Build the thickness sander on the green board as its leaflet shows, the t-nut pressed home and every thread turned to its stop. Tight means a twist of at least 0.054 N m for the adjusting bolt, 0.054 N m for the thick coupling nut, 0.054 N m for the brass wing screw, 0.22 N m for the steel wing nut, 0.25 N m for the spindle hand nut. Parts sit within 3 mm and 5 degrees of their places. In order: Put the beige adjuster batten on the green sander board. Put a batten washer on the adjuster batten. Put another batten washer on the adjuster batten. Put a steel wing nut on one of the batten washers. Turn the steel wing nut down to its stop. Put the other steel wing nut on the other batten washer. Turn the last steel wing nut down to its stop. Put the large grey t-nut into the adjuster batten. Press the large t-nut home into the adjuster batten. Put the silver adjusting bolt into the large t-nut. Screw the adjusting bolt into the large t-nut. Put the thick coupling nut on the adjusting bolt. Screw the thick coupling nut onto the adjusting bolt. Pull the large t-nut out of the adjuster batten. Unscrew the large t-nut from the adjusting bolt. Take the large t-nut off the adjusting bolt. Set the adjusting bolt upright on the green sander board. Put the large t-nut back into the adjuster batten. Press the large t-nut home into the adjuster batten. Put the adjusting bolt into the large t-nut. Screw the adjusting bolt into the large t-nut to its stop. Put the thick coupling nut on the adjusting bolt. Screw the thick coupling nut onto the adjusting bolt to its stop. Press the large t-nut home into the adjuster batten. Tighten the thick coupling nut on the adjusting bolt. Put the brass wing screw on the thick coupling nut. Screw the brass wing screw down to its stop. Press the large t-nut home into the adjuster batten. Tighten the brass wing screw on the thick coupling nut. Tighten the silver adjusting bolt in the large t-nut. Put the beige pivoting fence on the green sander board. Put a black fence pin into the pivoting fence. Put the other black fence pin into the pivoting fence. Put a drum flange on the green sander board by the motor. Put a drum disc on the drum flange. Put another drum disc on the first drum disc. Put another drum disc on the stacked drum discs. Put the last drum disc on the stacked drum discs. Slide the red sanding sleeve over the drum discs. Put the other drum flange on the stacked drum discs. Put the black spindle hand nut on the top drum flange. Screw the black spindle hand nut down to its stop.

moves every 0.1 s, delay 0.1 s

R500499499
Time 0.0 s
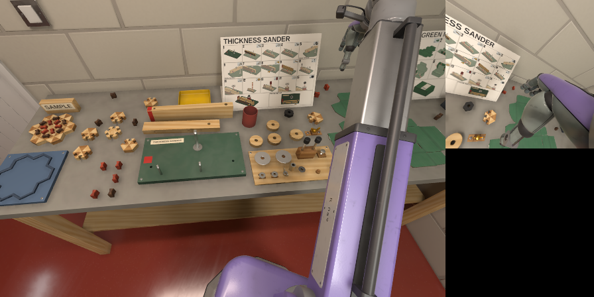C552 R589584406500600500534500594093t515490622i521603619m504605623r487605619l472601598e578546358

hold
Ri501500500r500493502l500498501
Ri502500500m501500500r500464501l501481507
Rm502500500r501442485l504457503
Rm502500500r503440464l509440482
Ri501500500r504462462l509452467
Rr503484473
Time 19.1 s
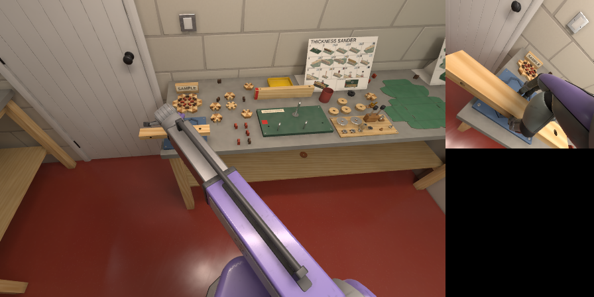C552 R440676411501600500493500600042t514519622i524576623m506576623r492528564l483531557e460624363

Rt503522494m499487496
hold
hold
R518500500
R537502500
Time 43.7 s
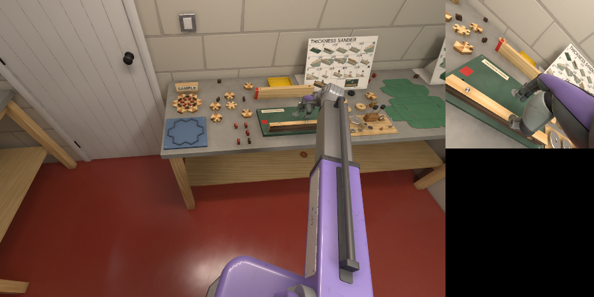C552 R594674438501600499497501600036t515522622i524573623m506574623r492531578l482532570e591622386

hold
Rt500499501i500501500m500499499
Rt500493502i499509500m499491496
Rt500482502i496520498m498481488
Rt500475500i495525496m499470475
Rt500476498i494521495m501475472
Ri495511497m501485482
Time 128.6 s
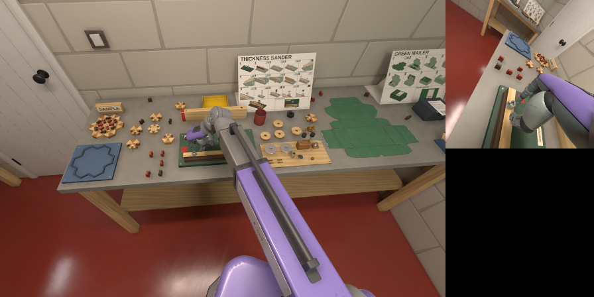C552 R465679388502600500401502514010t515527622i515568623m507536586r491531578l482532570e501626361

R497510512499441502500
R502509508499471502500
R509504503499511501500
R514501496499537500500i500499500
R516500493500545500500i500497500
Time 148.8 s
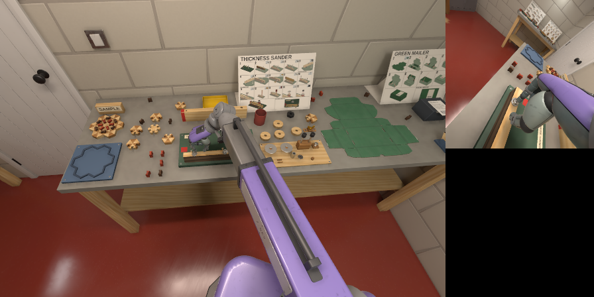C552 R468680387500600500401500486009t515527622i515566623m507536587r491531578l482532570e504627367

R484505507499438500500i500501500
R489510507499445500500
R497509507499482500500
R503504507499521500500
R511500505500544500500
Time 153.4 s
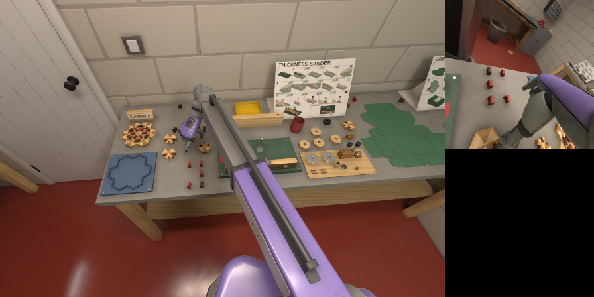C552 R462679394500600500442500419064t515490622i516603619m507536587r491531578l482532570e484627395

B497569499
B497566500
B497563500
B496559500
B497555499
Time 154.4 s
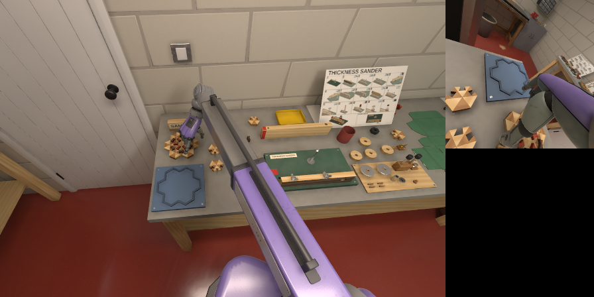C552 R463679393500600500442500419064t515490622i516603619m507536587r491531578l482532570e485627394

B500510500
hold
hold
hold
hold
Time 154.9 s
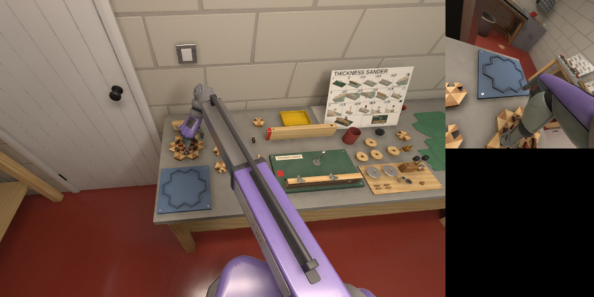C552 R462679393500600500442500419064t515490622i516603619m507536587r491531578l482532570e485627394

R505498496499513501500t500502500i500499501
R512496492498527502500t500505500i499496501
R526494486498537503500t500508500i499493502
R538493482498540504500t500510500i500491503
R548493480498538504500t500510499i500492502
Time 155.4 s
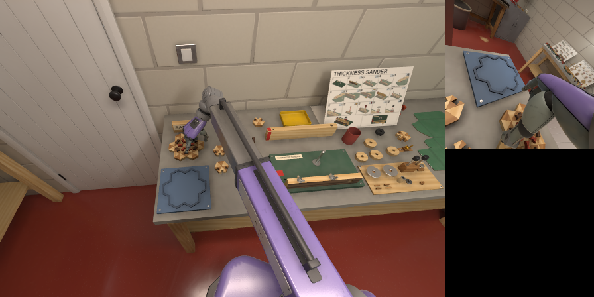C552 R467678391498600498420497440057t515495622i515599620m507536587r491531578l482532570e496627387

R554493480497536504500t500511493i500492498
R557494481498533503500t500511487i500491492
R558495482498530502500t501509487i501490486
R559496483498527502500t501509490i501490486
R558497484498526502500t501509494i501490491
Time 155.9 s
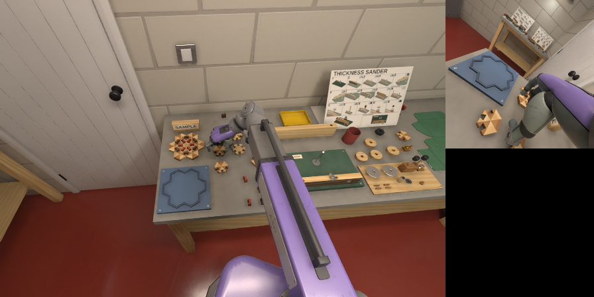C552 R493675382490599498401490498032t515513611i515584614m507536587r491531578l482532570e528626362

R558498485498525501500t500505497i501491496
R559498486499523501500t501504498i501497499
R560498488499522501500t501503499i501497500
R560499491498522501500i500498499r500500499l501500500
R561500496498521501500t500501500i500499500
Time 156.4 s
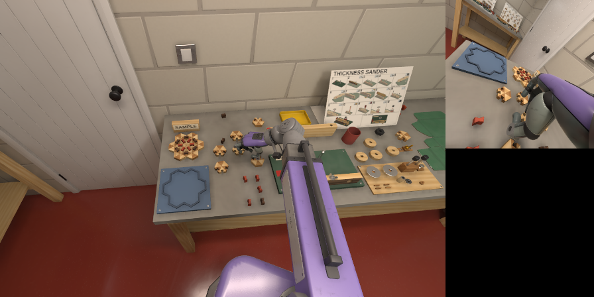C552 R522674375485599500409487540018t517522605i517574605m507536587r491531578l482532570e553626342

R561501500498520500500t500501500i500498500
R560502502499519500500t500504499i500496499m500499497r500499497l501500498
R561502502499519500500t500501500i500499500m499500500r499500500l500500501
R561502499499519501500i500501500r500500501
R560501497498519501500m500501502
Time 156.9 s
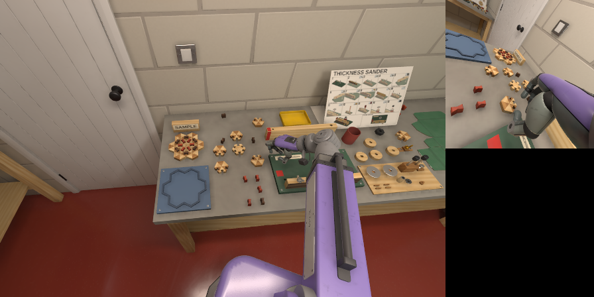C552 R552675374483599503430486570012t517525604i517570605m506535585r491531577l482532569e574627332

R561501494498519500500t500499500
R560502492498518500500
R560502489499519500500r500500499
R559502487499519501500
R559501484498519501500
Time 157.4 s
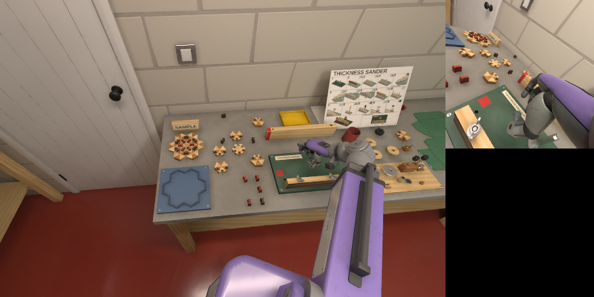C552 R581676371482598506457486589015t517524604i517572605m506536587r492531579l482532571e593628323

R558502482498520500500
R557502480498521500500
R556503479498521500500
R557503482498521501500
R558504485498521501500
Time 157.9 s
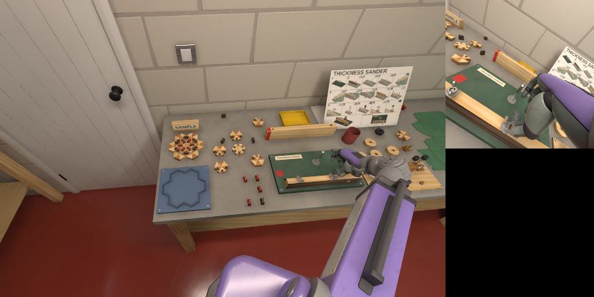C552 R610677362482598510491488599015t517524604i517572605m506536587r492531578l482532571e608629311

R559505489498521501500
R559506492498521500500
R560507495498520500500
R560507496498521501500
R559508497498521501500
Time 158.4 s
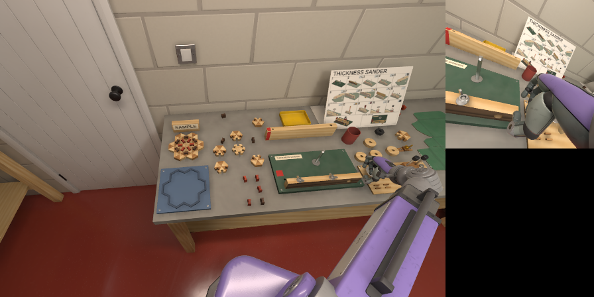C552 R639680356483598514528491596015t517524604i517572605m506536587r492531578l482532571e624631306

R560508497498522500500
R560509498498522500500
R559511500497522501500
R559513501497523501500
R558514502498525501500
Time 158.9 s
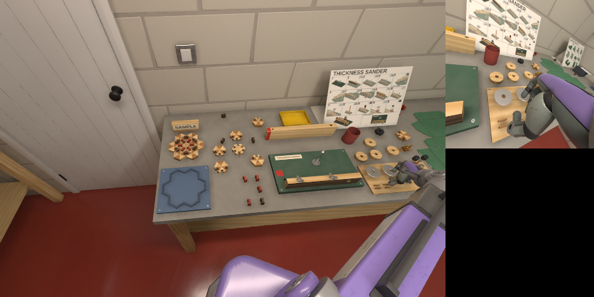C552 R669684355485597517562496579015t517524604i517572605m506536587r492531578l482532571e642634308

R556517504498526500500
R553520506497526500500
R543525508498518500500
R530526509499509500500
R516518506499503499500
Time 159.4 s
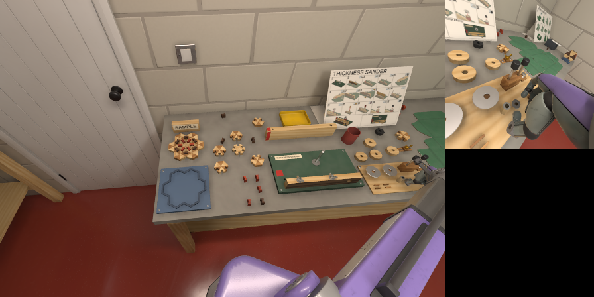C552 R696694356489598519588500548015t517524604i517572605m506536587r492531578l482532571e658641316

hold
hold
hold
hold
hold
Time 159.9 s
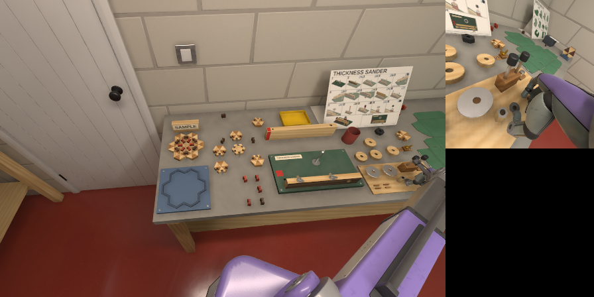C552 R700698358491598519589500545015t517524604i517572605m506536587r492531578l482532571e661645319

hold
R498500500
hold
R498499500
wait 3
R500503500
R500507500
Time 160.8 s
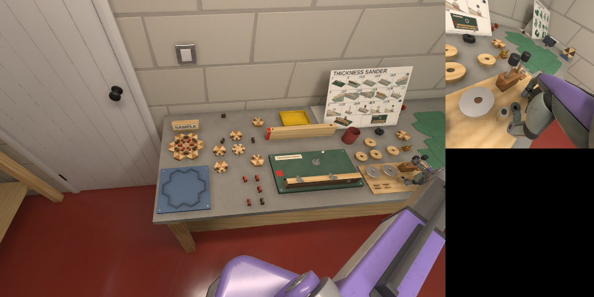C552 R699699358491598519589500545015t517524604i517572605m506536587r492531578l482532571e660645319

R501509500
R501509500
R500508499
R499507499
hold
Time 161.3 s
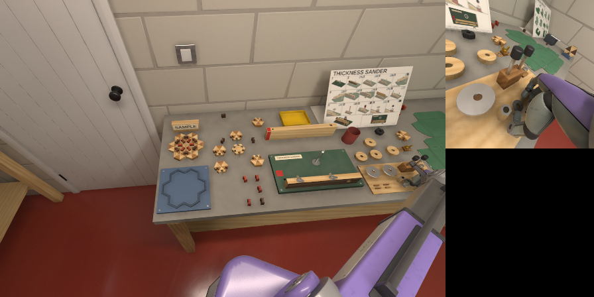C552 R700703358491598519589500545015t517524604i517572605m506536587r492531578l482532571e661649319

hold
hold
Rt500502500i500499500
Rt500505500i500495500
hold
Ri500495500
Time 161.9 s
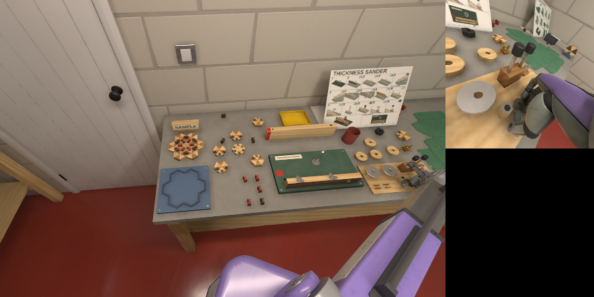C552 R700704358491598519589500545011t517527604i517569605m506536587r492531578l482532571e661650319

Rt501502500i501495500
Ri501495500
Rt500498500i500499500
Rt500501498i500498498m500499499r500500498l501500499
Rt500503498i501497498m500498496r500499496l501499496
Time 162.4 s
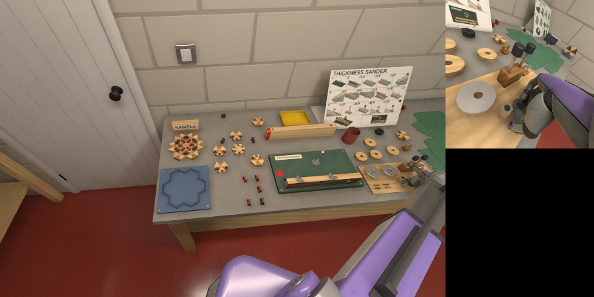C552 R700704358491598519589500545007t518528604i518564605m506536587r492531578l482532571e661650319

Rl502499496
Rt500504499i501496499m500498496r500499496l502499496
Rm500498496r500499496l502500496
R500500500i500495498m500498496r500499496l501499496
Rm500499496r500499496
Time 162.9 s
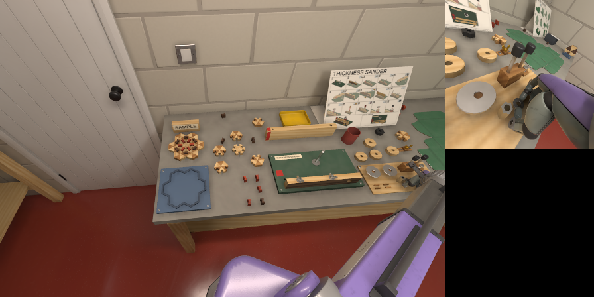C552 R700704358491598519589500545003t518530603i519563605m507533581r492530573l484531564e661650319

R500500500m500499496r500499496l500500498
R499499500500500501500
R499497500t500503500i501496499m500500497r500500496l500501499
R500494500
R500489500
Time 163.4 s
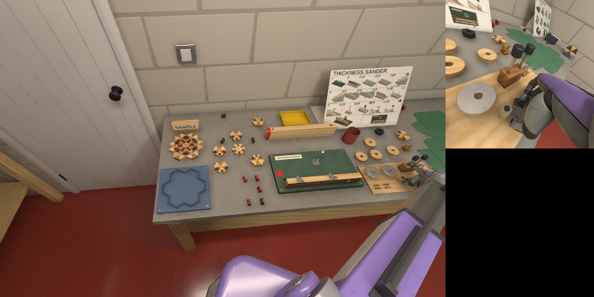C552 R700703358490598519589501545000t518532604i519562605m507532576r492529569l483531560e661649319

R500485500t500503498i501494497m500500498r500500497l501500500
R496480500499500499500
R490473501496500499500
R481470503491500499500
R475471505485499498500
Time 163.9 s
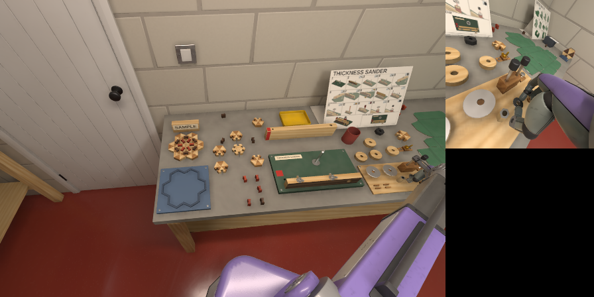C552 R697694359491598515589501545000t518533604i519562605m507532573r492529567l483531559e659642320

R470475506480499498500
R468479506478499497500
R467482506477499497500
R466485505477499497500
R465487506477499497500
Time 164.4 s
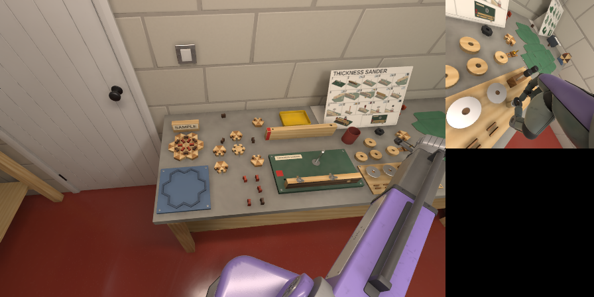C552 R683683360495598481589513544000t518533604i519562605m507532573r492529567l483531559e645629335

R464490506477499497500
R464493506477499497500
R464495506477499498500
R464497506477499498500
R463499506477499498500
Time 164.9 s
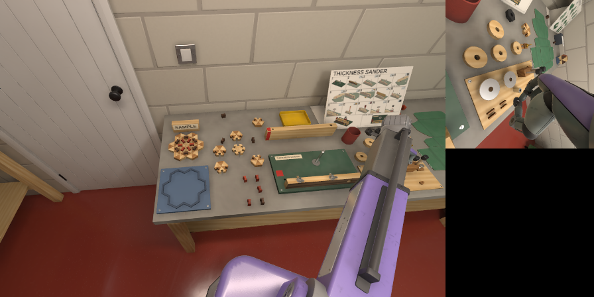C552 R665678362501584446589524538000t518533604i519562605m507532573r492529567l483531559e628626353

R463501505477499497500
R464503505477500497500
R465506505477500497500
R466508505478499498500
R467510504478499498500
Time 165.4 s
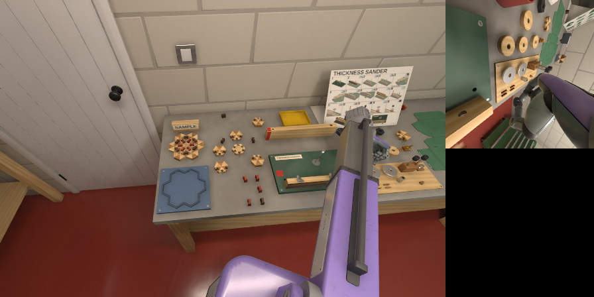C552 R647679364505557418590532528000t518533604i519562605m507532573r492529567l483531559e612634371

R467513503477499498500
R469516502478500498500
R473520501481500498500
R479522499486500498500
R487522498
